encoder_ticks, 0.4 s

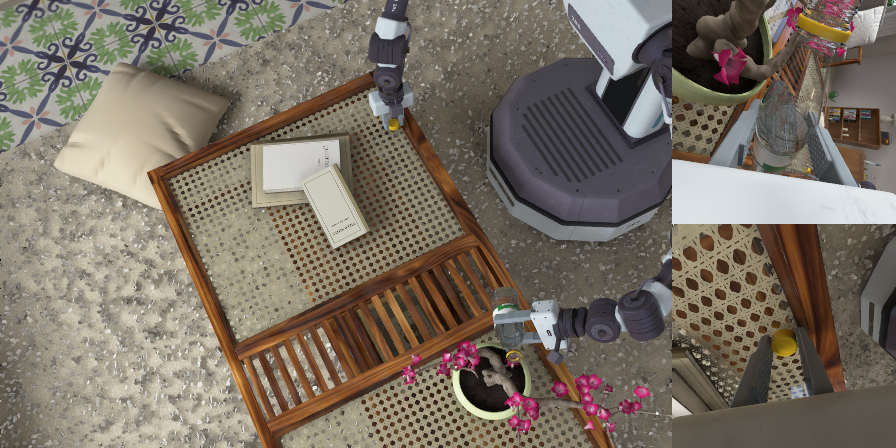R joints 83 32 -124 85 -45 0 -118, 511 -213 349, 2 12 -99, -99 15 0, 30. L joints 9 49 11 77 -58 4 96, 574 437 482, 76 -44 -48, 14 -61 78, 54. Torso joints 341. Camera 989 757 2193, -11 -39 -92, -90 43 -8
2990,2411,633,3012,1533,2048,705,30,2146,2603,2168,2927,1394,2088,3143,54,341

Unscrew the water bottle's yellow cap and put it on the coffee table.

2989,2411,633,3013,1535,2047,704,0,2228,2620,2133,2818,1298,2158,3225,50,342
